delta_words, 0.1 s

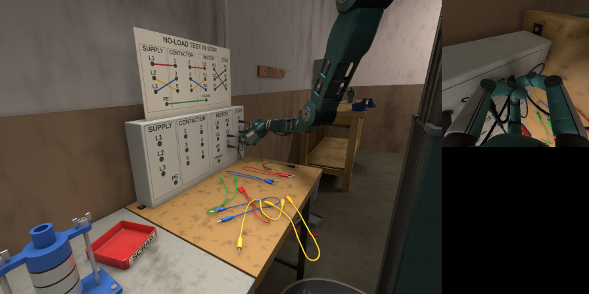R 103 272 1064, -78 59 22, 26 62 -74, 8, tips 0 13 125, 9 5 141, -13 7 141. Base. Camera 381, -1 27 96, 100 4 0

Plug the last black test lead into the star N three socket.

R left 3 up 3 away 6 tipaway 0 open 27t500505493i464479450m538478452 B500500500
